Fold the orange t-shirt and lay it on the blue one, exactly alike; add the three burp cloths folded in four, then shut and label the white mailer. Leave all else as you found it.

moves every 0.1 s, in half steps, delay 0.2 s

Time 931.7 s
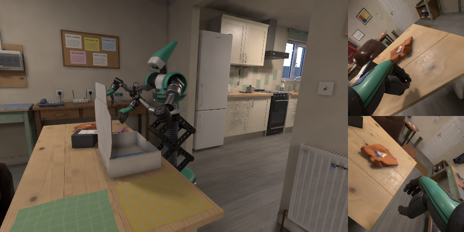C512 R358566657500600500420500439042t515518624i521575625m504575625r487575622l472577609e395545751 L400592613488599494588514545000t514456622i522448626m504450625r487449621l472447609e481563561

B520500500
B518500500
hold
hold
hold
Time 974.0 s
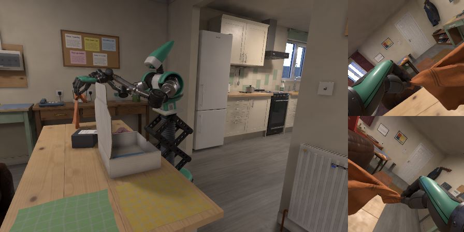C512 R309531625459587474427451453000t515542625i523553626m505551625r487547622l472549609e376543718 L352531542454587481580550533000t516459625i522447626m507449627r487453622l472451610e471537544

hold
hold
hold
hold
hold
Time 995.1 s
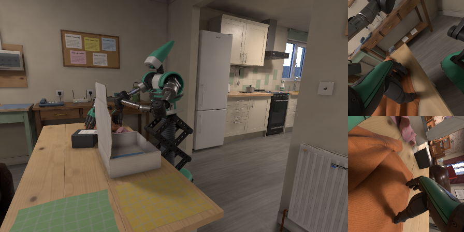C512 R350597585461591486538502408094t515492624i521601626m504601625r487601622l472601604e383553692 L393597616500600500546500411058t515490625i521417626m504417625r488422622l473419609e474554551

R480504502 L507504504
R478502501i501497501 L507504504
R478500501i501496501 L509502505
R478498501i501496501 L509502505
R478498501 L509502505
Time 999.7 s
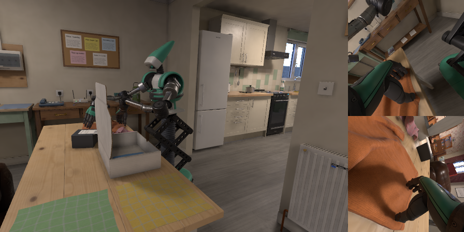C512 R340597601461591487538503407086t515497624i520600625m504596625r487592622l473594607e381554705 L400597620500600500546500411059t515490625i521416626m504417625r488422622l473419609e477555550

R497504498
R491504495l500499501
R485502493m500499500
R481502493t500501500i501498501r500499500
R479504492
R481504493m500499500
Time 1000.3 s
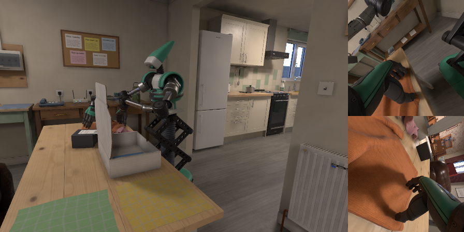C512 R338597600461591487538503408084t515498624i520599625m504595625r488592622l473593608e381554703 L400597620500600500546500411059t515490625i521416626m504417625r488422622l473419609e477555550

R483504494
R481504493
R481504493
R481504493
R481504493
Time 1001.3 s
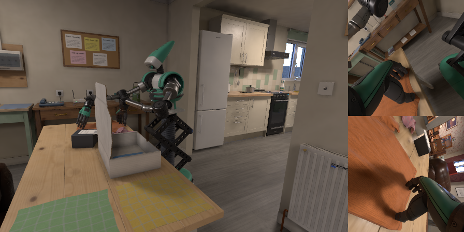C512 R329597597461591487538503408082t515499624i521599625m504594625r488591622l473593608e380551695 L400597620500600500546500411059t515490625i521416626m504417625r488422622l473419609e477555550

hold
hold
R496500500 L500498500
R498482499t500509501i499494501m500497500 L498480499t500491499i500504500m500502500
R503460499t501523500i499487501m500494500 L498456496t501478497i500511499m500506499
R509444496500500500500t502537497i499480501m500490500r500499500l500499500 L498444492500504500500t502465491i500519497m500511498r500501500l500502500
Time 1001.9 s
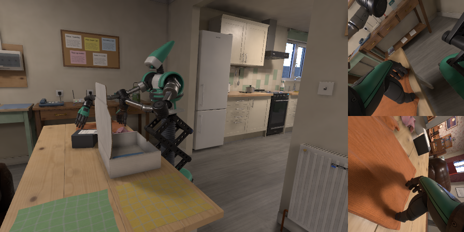C512 R328597596461591487538503408082t515499624i522599625m504594625r488591622l473593608e380550693 L400597620500600500546500411058t515490625i521417626m504417625r488422622l473419609e477554550

R515444495501498498500t502536493i500480499m500488499r500497500l500497501 L498442485501510498500t503464489i500521496m500514498r500505500l500506500
R517458491499498497500t499491500i500506499m500498500 L498452476501510498500t499507502i500500501m500501501
R510480492t498484502i501507499m500497500r500492500l500493501 L500476481500506500500t498518506i500494502m500498502r500505500l500505500
Rt498486503i500503500m500493501r500488500l500488500 L500496493t498523507m500499502
Rt499501500i500491499m500488500r500488500l500488500
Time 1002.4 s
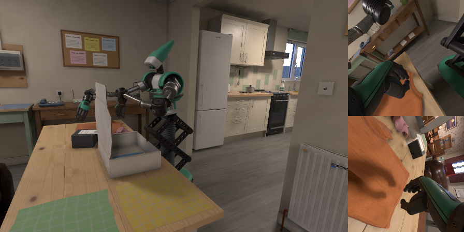C512 R330584595462591487539503408030t517535622i521578626m504582625r488589622l473590609e379546693 L399584617500600500541500409007t517455617i521437623m504430623r488425622l473424609e475550548

Rt500504500i500490500m500490500r500489500l499490500
Ri500490500r500495500l499495500
Rt501511497i500495499m500497499r500496500l500497500
Rt500500499i500498500m500499500 B505500500
Rt500499500i500498500r500499500 B513500500
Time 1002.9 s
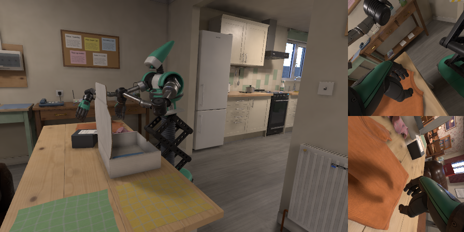C512 R330584594462592487539503408037t515522625i521576626m504572625r488573622l472575609e378546693 L399583616500600500541500409034t515478624i521428625m504428625r488428622l473426609e475550548

B520500500
B522500500
B520500500
B512500500
hold
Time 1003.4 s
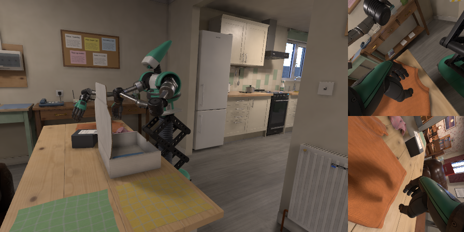C512 R324584591462592487539503408034t515523624i521572626m504571625r488572622l473574609e372546690 L393583613500600500541500409034t515478624i521428625m504429625r488428622l473426609e469550545

hold
hold
hold
hold
hold
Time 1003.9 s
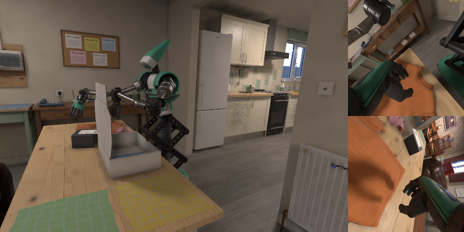C512 R322583590462592487539503408034t515523624i521571626m504571625r488572622l473574609e369546689 L391583612500600500541500409034t515478624i521428625m504429625r488428622l473426609e466550543

hold
hold
hold
hold
R508492486 L505490480500508500500
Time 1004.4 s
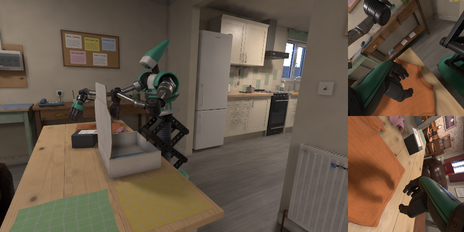C512 R321584590462592487539503408034t515523624i521571626m504571625r488572622l473574609e369546689 L390583611500600500541500409034t515478624i521428625m504429625r488428622l473426609e466550543

R518484471499498497500 L510480460500518500500
R526482462499496497500 L513474444500526500500
R528482458499494497500 L511476439500528500500
R530486455498494496500 L509482435500530500500
R531492453498496496500 L506490431500532500500
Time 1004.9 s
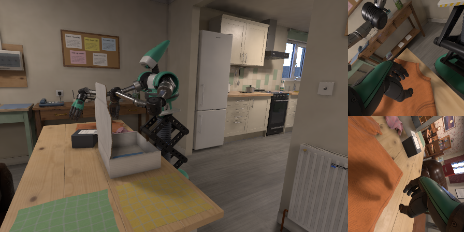C512 R324582585464592486540502409034t515523624i521571626m504571625r488572622l473574609e370545684 L392580604500600500530500404034t515478624i521428625m504429625r488428622l473426609e468547542

R532496451500496496500 L504496432501534498500
R532498451 L502498436501534498500
R531500453501498498500 L499502441498532499500
R528502458501498498500 L495504446498530499500
R526504464501498498500 L493504454498526499500
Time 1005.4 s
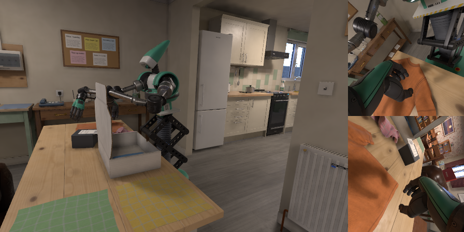C512 R333580571468593484544500410034t515523624i521571626m504571625r488572622l473574609e374542673 L393577586500600501499501400034t515478624i521428625m504429625r488428622l473426609e468544541

R522504471501498498500e511484474 L494504464500520500500
R512502484e504486486 L496502479499512502500
hold
hold
hold
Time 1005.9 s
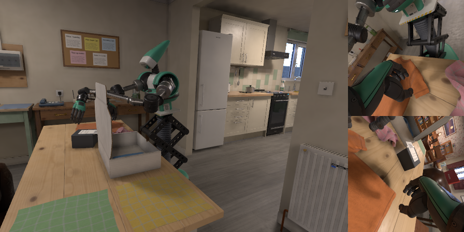C512 R339581562470594485546500411034t515523624i521571626m504571625r488572622l473574609e377538664 L392578574500600501478501402034t515478624i521428625m504429625r488428622l473426609e463543542

R503508495502498501500 L503514495
R505518489503498502500 L505528489
R506526487505500503500e512488479 L507538488498500499500
R506532487505500503500e513486478 L506542490498502499500
R503536490503500502500e515490479 L504544493
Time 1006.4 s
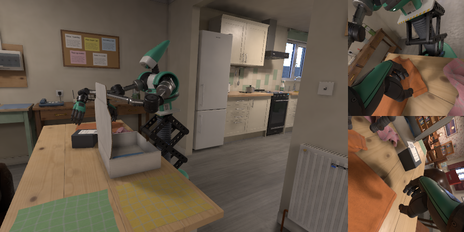C512 R339583561469594486547502412034t515523624i521571626m504571625r488572622l473574609e379537662 L392581573500600500478500402034t515478624i521428625m504429625r488428622l473426609e464544542

R501538494503500502500e520496479 L503544495
R499536497e517500484 L502540497
R501534498e514502488 L500534500
R503520499e508502495 L500518500
Re502500501 L500504500
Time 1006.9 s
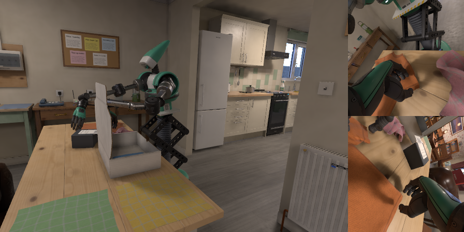C512 R340593559467594489547506412034t515523624i521571626m504571625r488572622l473574609e383535656 L393593571501600500477500403034t515478624i521428625m504429625r488428622l473426609e465547542

hold
hold
L502500501
R497502501 L502502501
R498504499 L500504500
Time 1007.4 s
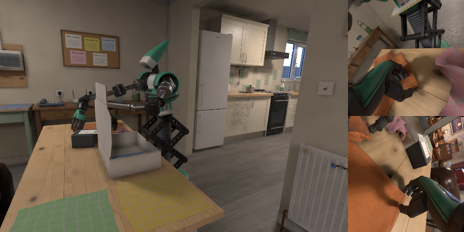C512 R340596559467594489547506412034t515523624i521571626m504571625r488572622l473574609e384535655 L393596571500600499477500403034t515478624i521428625m504429625r488428622l473426609e465548543

R498506499 L500506500
R498506499 L500506500
R497504501 L500506500
R498504499 L500506500
R497506501
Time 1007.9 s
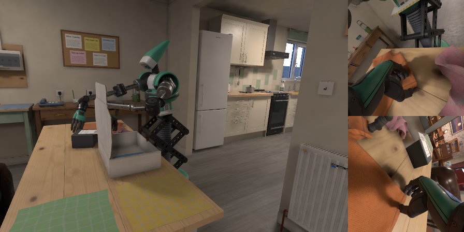C512 R340597559468594489547506412034t515523624i521571625m504571625r488572622l473574609e386535653 L393597571500600499477500403034t515478624i521428625m504429625r488428622l473426609e466549543

hold
R497506501 L500506500i501500501m500499500
Ri501502500
hold
R497508501
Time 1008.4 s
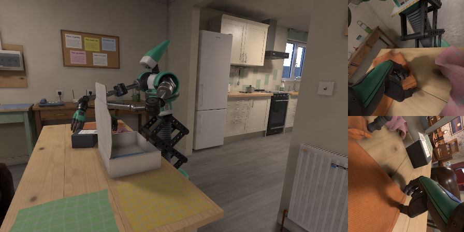C512 R340597559468594489547505412033t515523624i521570625m504571625r488572622l473574609e387534651 L393597571500600500477500403034t515478624i521429625m504429625r488428622l473426609e465549543

hold
Li500498500
hold
Ri500503501
R497506501500502500500t500502500i500500501m500497500r500497500l500497500 Lt500497500i500502500m500502500r500503500l500503500
R497506505496502500500t500505500i500497501m500495500r500495500l500495500 L500506500t500495500i500504500m500505500r500505500l500505500
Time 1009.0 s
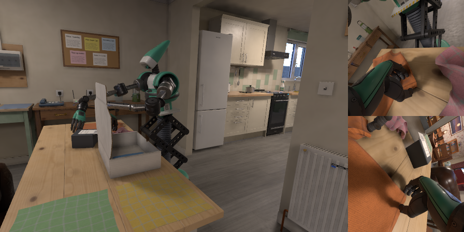C512 R340597559468594488547505412033t515522624i521570625m504571625r488572622l473574609e388534650 L393597571500600500477500403034t515478624i521429625m504429625r488428622l473426609e465549543

R496508507492502498500i500497500r500495500 L501506503r500505500l500505500
R495508509t500504500i500495500m500495500r500495500l500495500 L501506503t500496500i500504500m500505500r500505500l500505500
R495508509t500504500i500494500m500495500r500495500l500495500 L501506503t500496500i500504500m500505500r500505500l500505500
R496508507t500504500m500495500r500495500l500495500 L501506503t500496500i500504500m500505500r500505500
R496508507t500504500i500493500m500495500r500495500l500495500 L502506504t500496500i500504500m500505500r500506500l500505500
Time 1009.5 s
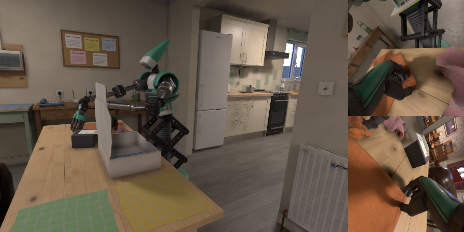C512 R339597559469594484546500411024t515527624i521568626m504565625r488566622l473568609e383537657 L393597572500600500477500403024t515473624i521433625m504434625r488434622l473432609e466549543

R495510509t500504500i500492499m500495500r500494500l500495500 L501506503t500496500i500504500m500505500r500505500l500504500
R495510509t500504500i500492499m500495500r500495500l500495500 L501506503t500496500i500503500m500505500r500506500l500504500
R495510509t500504500i500492499m500495500r500494500l500495500 L501506503t500496500i500503500m500505500r500506500l500504500
R495510509t500504500m500495500r500494500l500495500 L501506503t500496500i500503500m500505500r500506500l500504500
Rt500504500i501493500m500495500r500494500l500495500 Lt500496500i500503501m500505500r500506500l500504500
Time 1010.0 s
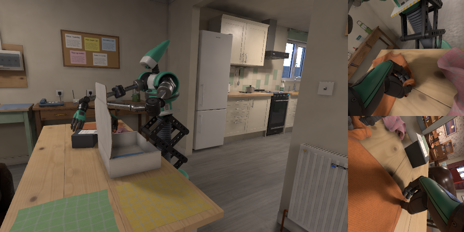C512 R339597560469594484546500411012t515533624i520562626m504558625r488558622l473560609e381538659 L394597574500600500477500403011t515467624i521439625m504442625r488442622l473439609e466549543

Rt500504500i501493500m500495500r500494500l500495500 Lt500495500m500505500r500506500l500505500
Rt500504500i501492499m500495500r500494500l500495500 Lt500495500i500503501m500505500r500506499l500505500
Rt500505500i500491499m500495500l500495500 Lt500495500i500505500m500505500l500505500
Rt500505500i500491498m500495500l500495500 Lt500494500i500506500m500506500l500505500
R497510505t500507500 Lt500492499i500502499l500504500
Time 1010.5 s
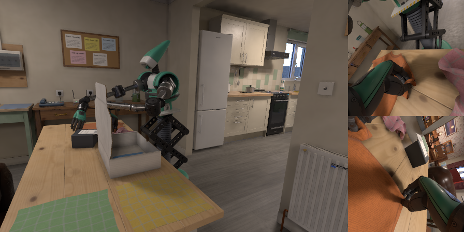C512 R339597561469594484546500411001t515538625i521556626m504551626r488549622l473553609e380539660 L394597574500600500477500403003t515463625i521442626m504448626r488451622l472446609e466549543

Ri500495498m500497498 Lt500489497i500506498m500504498
Rt501519493i499488496m501493496 Lt502473489i499514494m501508495
Rt503533484i498481492m501489494 Lt504461480i498522491m501512493
Rt505541476i497475488m501487493 Lt505459477i498524489m501513493
R497508501t505541477
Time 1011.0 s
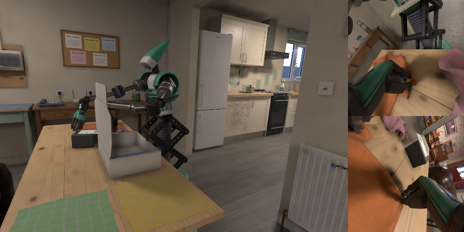C512 R339597561469594484545500411000t515540626i522553626m504549626r488547622l473549609e380539661 L394597574500600500477500403000t516461625i521444626m504449626r488453621l472451609e466549543

Lt504461478
Rt505540478
Rm499488493
hold
hold
hold
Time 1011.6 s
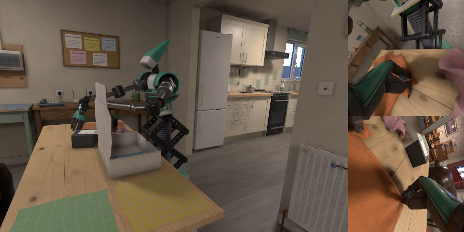C512 R339597561469594485546501411000t515541625i521552626m506548626r488547622l473549609e380539660 L394597574500600500477500403000t518459625i522444626m508450626r488453621l472451609e466549543

hold
Rt505539478
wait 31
R499506502499500497500 L501498498498498499500
R499502502498500496500 L500490500497494501500
R496498502497498498500 L499482502495492501500
R498496503497498498500e494492506 L500476504495490501500
R498492503495500497500t504536481i497477490m500489494e493490508 L499474506495490501500
R498490503495500497500t503529487i498481492m500492495e492496509 L496476507495488501500
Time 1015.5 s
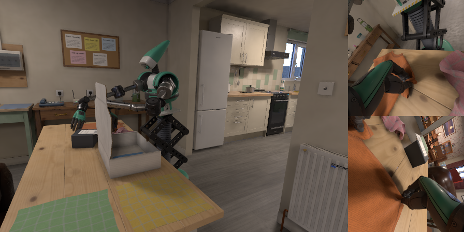C512 R338597561470594483546498411000t515541625i521553626m505548626r488547622l473549609e380539661 L394595574500600498481498402000t518459625i522444627m508449626r488453621l472451609e467549543

R498494503493500496500t502521492i498486495m500494497e490502513 L494478510493484500500
R498494503491500495500t502520492e488504516 L493478512491480499500
R497492505491500495500e490506517 L493478515490478501500
R499492506490500494500t502521492e490508517 L492478516488476500500
R497492505490500494500e491510518 L490482520488476500500
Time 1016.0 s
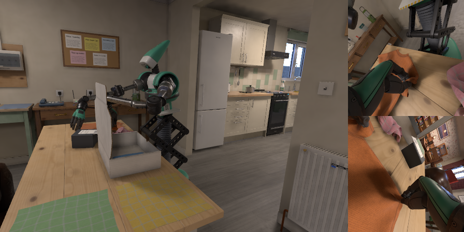C512 R338595562473594477546492412000t515541625i521552626m505548626r488547622l473549609e377538665 L392588576500600491494491401000t518459625i522444627m508450626r488453621l472451609e468546541

R497494505490500494500e492510516 L489486522488476500500
R496496507490500494500 L489488522488476497500
R496494507490498494500 L488488523488476497500
R498494508488498493500 L487492525488474497500
R498494508489500491500 L486492527486474496500
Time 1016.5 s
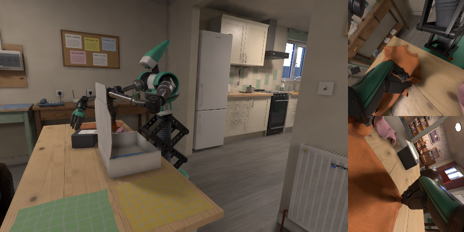C512 R337593563479592469545481413000t515540625i520552626m505547626r488547622l473549609e375541670 L390583581504598480517480404000t518459625i522444627m508450626r488453621l472451609e466544541

R497496510491500492500 L486494527486474496500
R495498509490500494500 L486498527486474496500
R495500509488500493500 L484500526487474494500
R497500510489500491500 L484502526490474494500
R494500510489500491500 L485506524490474494500
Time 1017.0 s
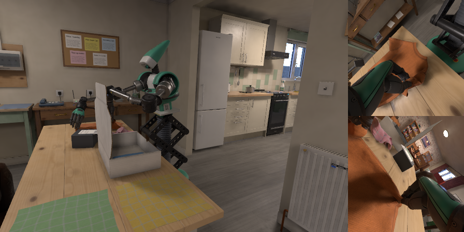C512 R336591565484590460544470415000t515540625i520552626m505547626r488547622l473549609e374544673 L387582587513595471537468412000t518459625i522444627m508450626r488453621l472451609e459544543

R494502510488498493500 L485508524490474494500
R494502510490498494500 L485510524490474494500
R495502511490500494500 L485512524490476494500
R495504511488500493500 L487514522492478493500
R494504510488500493500 L488514521492478493500
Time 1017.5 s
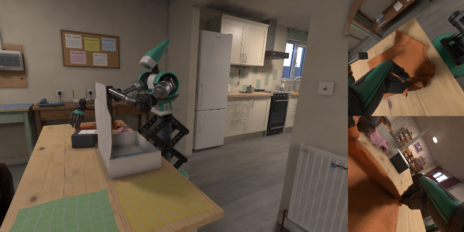C512 R335592567492586450542457420000t515540625i520552626m505547626r488547622l473549609e375548675 L383583594528590466556456429000t518459625i522444627m508450626r488453621l472451609e450545548

R497504510489500491500 L489516519492478493500
R497504510489498491500 L488518516492478493500
R495506509488498493500 L489518514492480493500
R496506507488500493500 L492518514492482493500
R498506508490500494500 L494516510495482492500
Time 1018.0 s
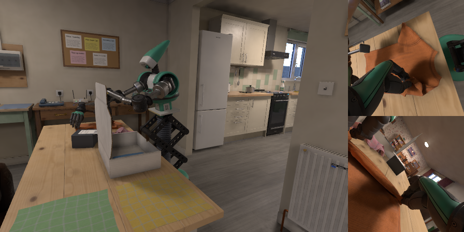C512 R334592570497581442539447425000t515540625i520552626m505547626r488547622l473549609e376551676 L380587599540586467565448444000t518459625i522444626m508449627r488453621l472451609e443546554

R497506510491500495500 L495516509495482492500
R495506509491500495500 L496516507495484492500
R495506509491500495500 L497514505494488494500
R497504505 L498508503497494498500e492494505
hold
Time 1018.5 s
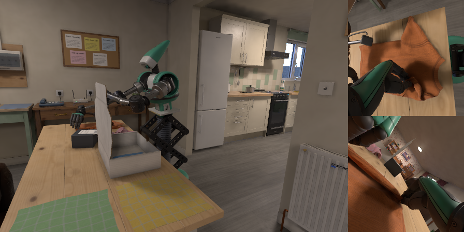C512 R332594572502574433536437431000t515540625i520552626m505547626r488547622l473549609e378552674 L379592603553580471569440461000t518458625i522444626m508449627r488453621l472451609e438547559

hold
hold
L498500503
L497500510501498498500
L495500511
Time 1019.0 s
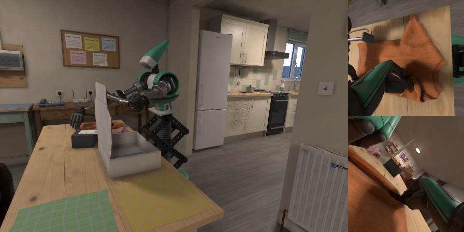C512 R332595572503573431535435433000t515540625i520552626m505547626r488547622l473549609e378551672 L378593603554579471570439463000t518458625i522444626m508449627r488453621l472451609e437547560

L495500511500500500500
L495500511
L495500511
hold
hold
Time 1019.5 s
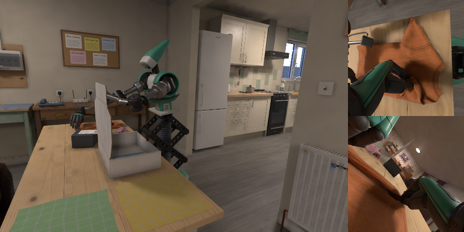C512 R332595572503573431535435433000t515540625i520552626m505547626r488547622l473549609e378551672 L377594606555579472570438463000t518458625i522444626m508449627r488453621l472451609e436547562

L502498501
hold
Rt502521492m500495497 Lt502462479i497523489
R501498498t502512495i500494498m499502499r499506500l498506501 L500498500t500474487i498514494m497506496r499494501l499495501
R501496498t501496499i501509501m499510499r499516501l498514501 L503496499t498499497i499498499m497493499r499489501l498487501
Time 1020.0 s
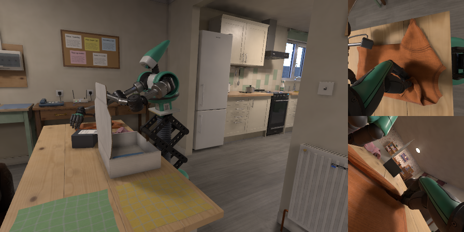C512 R332595572503573431535435433000t515540625i520552626m505547626r488547622l473549609e378551672 L377593607555579472570438463000t518458625i522444626m508449627r488453621l472451609e435547562

R503494499t500484499i501517501m500521500r500519500l499521500 L503494499t496517500i499484500m497484499r500480501l499480501
R503494499t501482499i500519500m500519500r500518500l500516500 L503494499t497521500i499484499m498484499l501480499
R501494498i500516499m500514500r501511499 L503494499t497522501m498484499r501490499l502488499
R501496498t500494500i500507498m500507500l501506499 Lt499509500i499496499m499492500r500493499l502494499
R502496501m500503500 L500496500t500502500i500501500
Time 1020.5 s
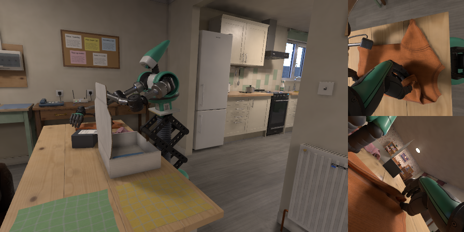C512 R332594572503573431535435433026t515526624i521567627m504567625r487567622l471569610e378551673 L378592606555579472570438463026t515473624i521430626m504434625r488434622l471430610e435547562

R500496504r500501500 L497494501t501498500l500499500
R498496503 L495494504
R498496503 L495494504
R500494504 L496494502
R500496504 L496496502
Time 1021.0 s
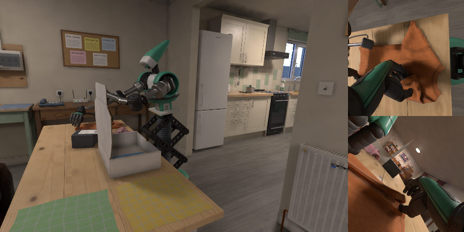C512 R332593572503573431535435433033t515522624i521571625m504571625r488571622l472573609e378552674 L377591607555579472570438463034t515478624i521429626m504428625r487428621l473426609e435546562

L497498501
hold
R500498500
hold
L502498501
R501496498505500503500 L503496499503500507500
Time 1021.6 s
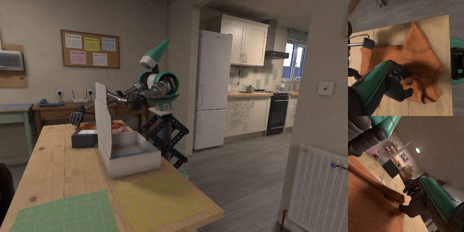C512 R332592573503573431535435433033t515522624i521571625m504571625r488571622l472573609e377552676 L376591607555579472570438463034t515477624i521429626m504428625r487428621l472426609e434546563

R504494498512500507500 L505496499508502514500
R508494495514500511500 L507496497510502518500
R508494495514502511500 L507494497509502520500
R508494495517502510500 L508496498509502520500
R507494497519502511500 L508496498511500521500
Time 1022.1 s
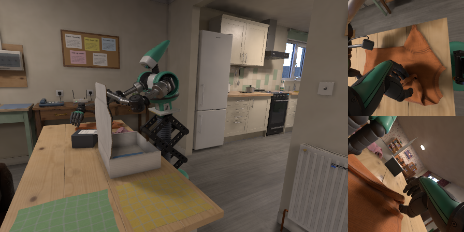C512 R333591572499578438538443427033t515522624i521571625m504571625r488571622l472573609e376552678 L377590607546585476575448460034t515477624i521429626m504428625r487428621l472426609e438547559

R507494497518500513500e484478511 L507496497513500522500
R507494497519500514500 L507496497513502522500
R507496497522502513500 L507498497513502524500
R509496496522502513500 L507500497515502525500
R509498496524500515500 L507500497515502525500
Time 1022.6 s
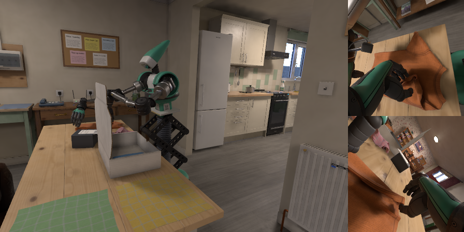C512 R334591572488588453543462418033t515522624i521571625m504571625r488571622l472573609e373548682 L378589606527595485583469454034t515477624i521429626m504428625r487428621l472426609e449550552

R509498496526500516500 L507502497515504525500
R508500498526500518500 L506504494515504525500
R510504499526500518500 L506506494516504528500
R511504497526500518500 L507508497516504528500
R508504498526500518500 L505508499517504526500
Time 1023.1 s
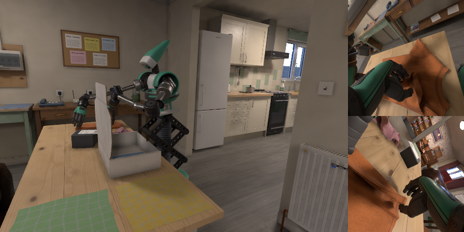C512 R335591572475593475546489412033t515522624i521571625m504571625r488571622l472573609e370540679 L378590606502600499586497449033t515477624i521429626m504428625r487428621l472426609e464553546

R503504502524500515500 L503506499514502523500
R500502504519500511500 L497506501510502518500
R492500516512500507500 L485504510507502511500
R486500527505500503500 L474502517505500508500
R480500532503500502500e484492526 L469502521
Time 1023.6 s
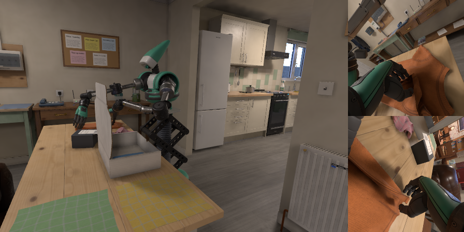C512 R336592573462592495546514412033t515523624i521571625m504571625r488571622l472573609e371534672 L378592606482598511582522447033t515477624i521429626m504428625r487428621l472426609e478555544

R483500532e486492527 L469502521502500504500e470510510
R484500530 L470500519
R486498531 L471498517
R487500529 L472498518
R486500527 L475498518
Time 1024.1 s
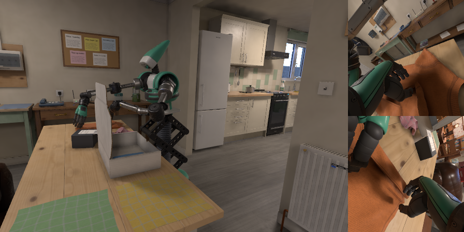C512 R332592581461592497546517413033t515523624i521571625m504571625r488571622l472573609e368532679 L369592611478597514581526448033t515477624i521429626m504428625r487428621l472426609e471558547

R489498522 L483498513498502499500
R492496516498502499500 L490496508498502496500
R494490513497502498500 L494490506496504495500
R493486512495502497500 L495486504496506495500
R494480510495502497500 L495480504496506495500
